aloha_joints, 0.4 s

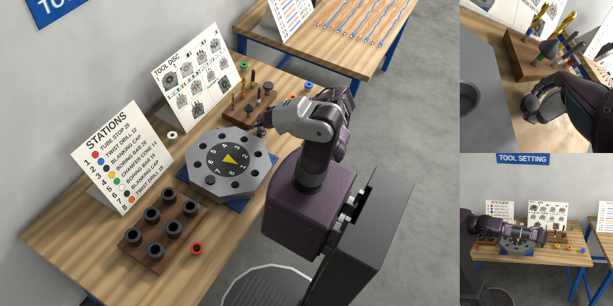R joints 21 74 -59 92 23 -51 100, 397 -479 810, 0 0 -100, 63 -78 0, 35, tips 13 13 105, 20 61 106, 5 62 106, -8 34 55, -18 33 50. Torso joints 734. Base. Camera -47 472 1997, 33 -52 -79, -84 -54 1
[0.363, 1.294, -1.032, 1.605, 0.410, -0.893, 1.738, 0.44, 0.013, 0.013, 0.105, 0.020, 0.061, 0.106, 0.005, 0.062, 0.106, -0.008, 0.034, 0.055, -0.018, 0.033, 0.050, 0.734, 0.000, 0.000, 0.000]

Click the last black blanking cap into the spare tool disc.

[0.363, 1.295, -1.032, 1.605, 0.410, -0.892, 1.738, 0.21, 0.015, 0.041, 0.097, 0.019, 0.048, 0.102, 0.005, 0.050, 0.101, -0.008, 0.034, 0.052, -0.017, 0.033, 0.048, 0.734, 0.000, 0.000, 0.000]
